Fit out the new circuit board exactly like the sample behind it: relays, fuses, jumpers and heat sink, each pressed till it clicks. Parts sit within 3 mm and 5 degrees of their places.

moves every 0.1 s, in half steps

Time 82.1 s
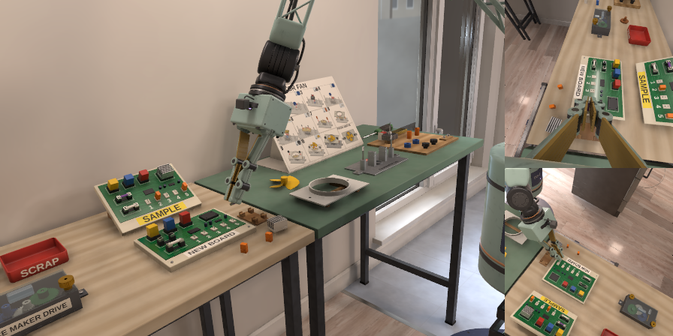C518 R480591475462586466434501575005e570414495

R394496447
R394496447
R394498447
R394500447
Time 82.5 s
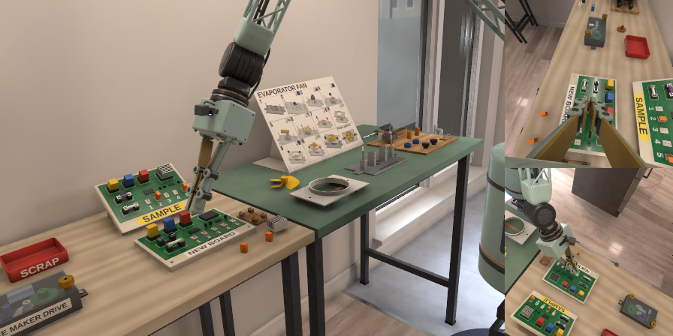C518 R459591464462586466434501575005e561421487

R399502449
R419516459
R444530472
R472532486
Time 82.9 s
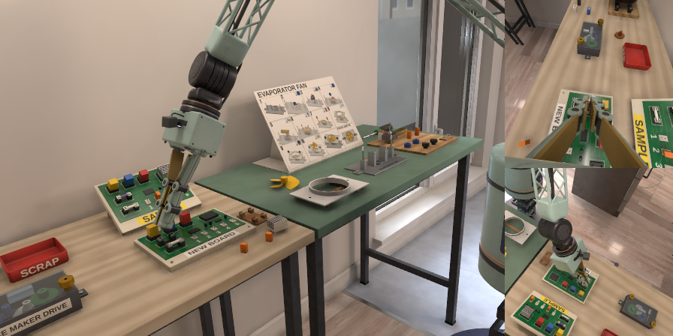C518 R445594456462586466434500575005e552430482

R490526495
R500514500
R502508499
hold
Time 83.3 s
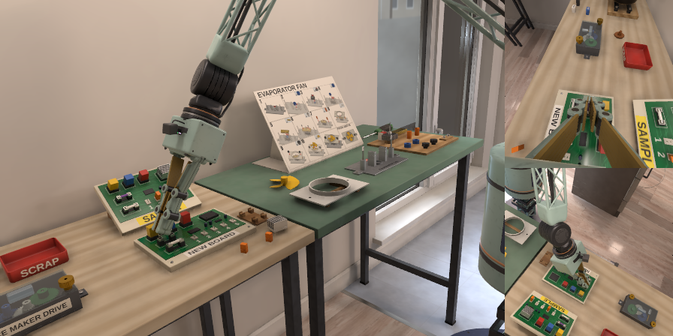C518 R444597456460585465434500576005e549432482

hold
hold
hold
R500504500
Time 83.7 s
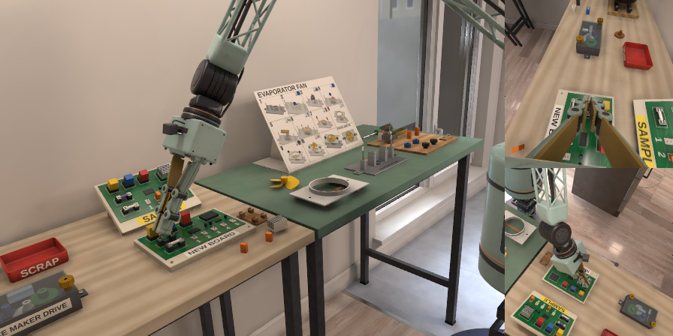C518 R444597456460585465434500576005e549432482

R500506500
R498510501
R501510502
R501512502
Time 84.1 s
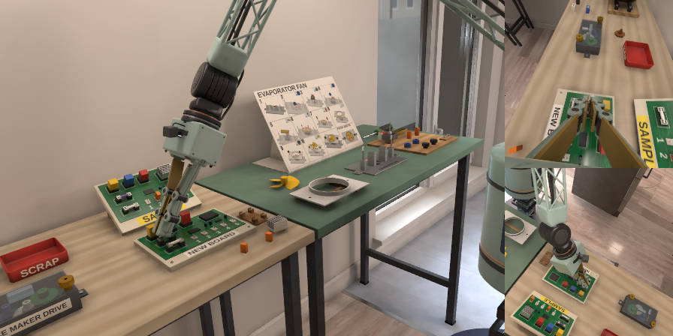C518 R444599456460585465434500575005e549433482

R500516500
R500522500
R500524500
R500522500
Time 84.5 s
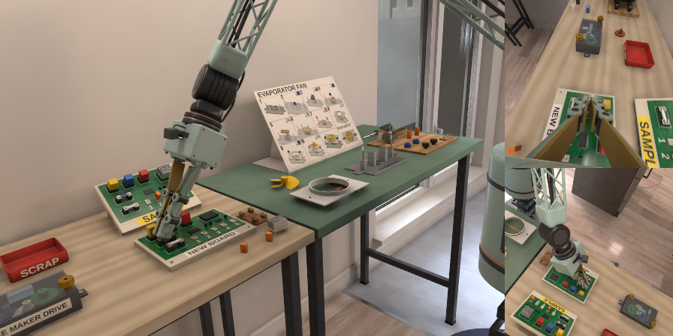C518 R444600456460585465434500576005e548434482

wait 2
R500514500
R500506500
R500502500
R500498500
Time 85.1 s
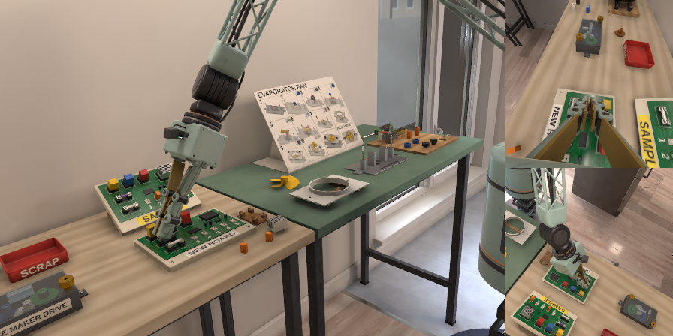C518 R444600456460585465434500576005e548434482

R500496500
hold
hold
R500498500500500500510
R500500500500500500508
